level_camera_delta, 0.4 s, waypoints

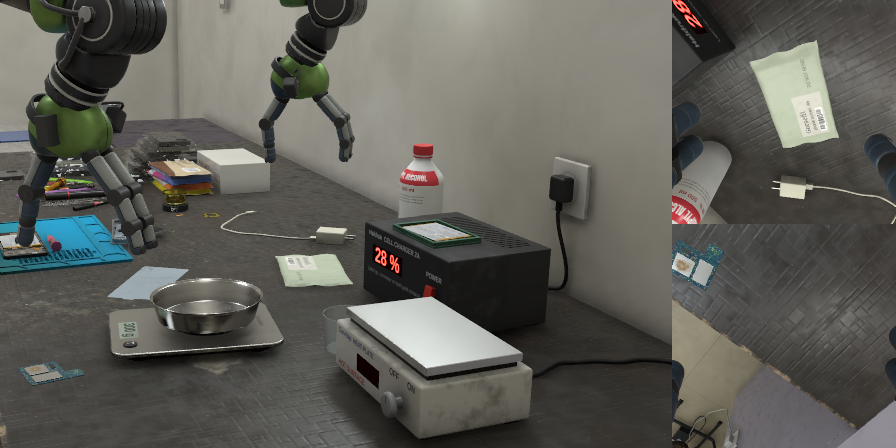R -264 259 958, 7 100 -2, 94 -7 -34, 126, tips 0 -75 146, 12 74 147, -12 74 147. L -39 248 1441, 12 99 5, -97 10 24, 104, tips 0 61 146, 12 -60 147, -12 -60 147. Camera 461, 0 24 97, 100 -2 0

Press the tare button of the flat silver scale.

R525540533495490474500i500500500m500500500 L556500504507449464479t500492500i500508500m500508500
